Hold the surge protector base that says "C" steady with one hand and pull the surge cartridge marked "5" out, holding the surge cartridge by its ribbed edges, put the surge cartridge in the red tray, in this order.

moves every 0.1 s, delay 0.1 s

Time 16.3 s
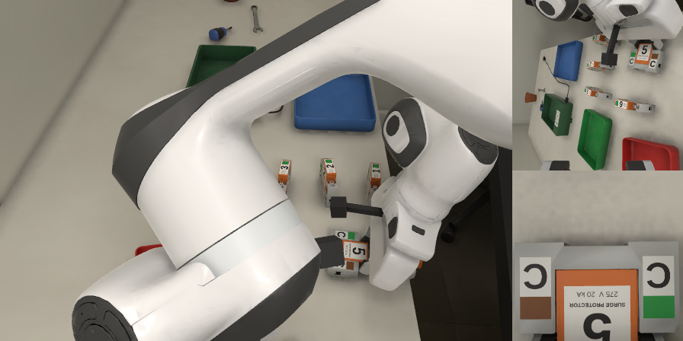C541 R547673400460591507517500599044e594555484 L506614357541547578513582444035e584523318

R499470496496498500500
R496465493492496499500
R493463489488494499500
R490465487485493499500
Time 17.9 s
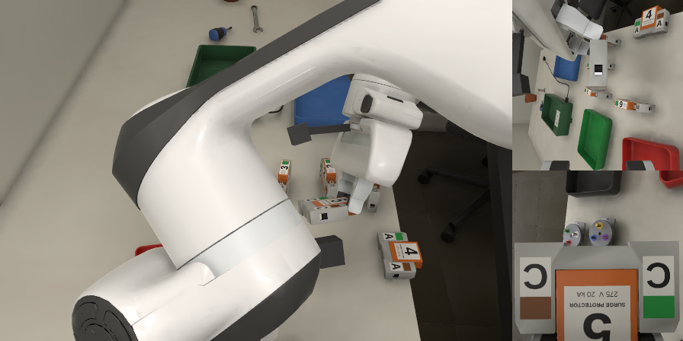C541 R532626381472577443490557582044e594556506 L506614357541547578513582444035e584523318

hold
L504504508
L509510517
L514515526
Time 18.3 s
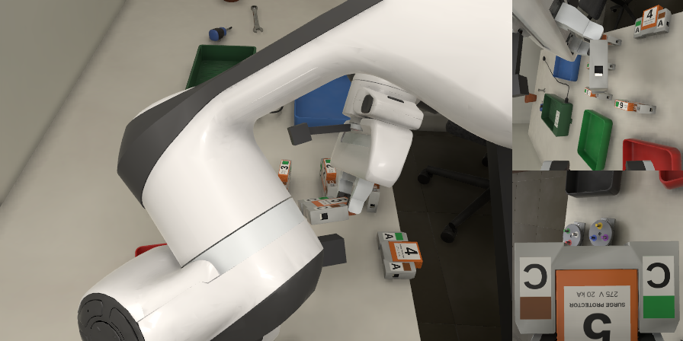C541 R532627381472577443490557582044e594556506 L507615360541547578513582444035e585523319

L516518530
L517518531
L514516527
L511512521
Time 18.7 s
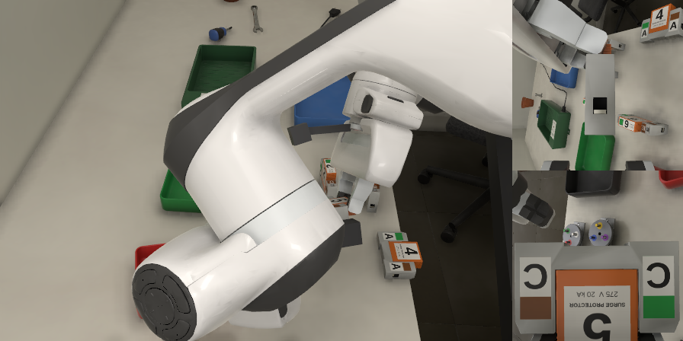C541 R532627381472577443490557582044e594556506 L514622372541547578513582444035e585523322

L509510517
L506507512
L504505507500500500466
L502502503
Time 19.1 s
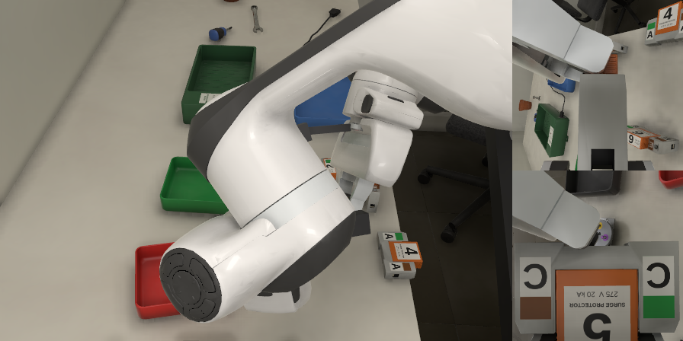C541 R532627381472577443490557582044e594556506 L518626379541547578513582444035e585523324

L501501502
hold
hold
hold
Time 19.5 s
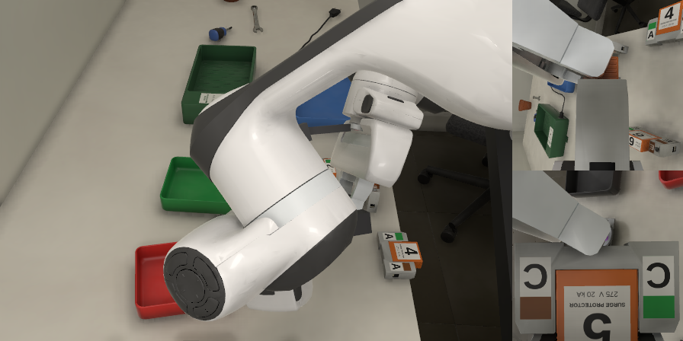C541 R532627381471577443490557582044e594556506 L518627380541547578513582444018e585523324

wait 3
R500500499500500500516
hold
R500500500
hold
hold
